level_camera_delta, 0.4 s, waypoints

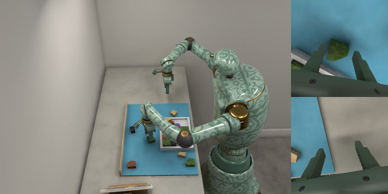R 98 1274 1694, 0 100 0, -7 0 100, 61. L -32 1324 1300, 0 100 0, -38 0 92, 55. Base. Camera 1379, -2 62 78, 100 4 0

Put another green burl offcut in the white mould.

R500500500 L500518499500500500500 B500500500
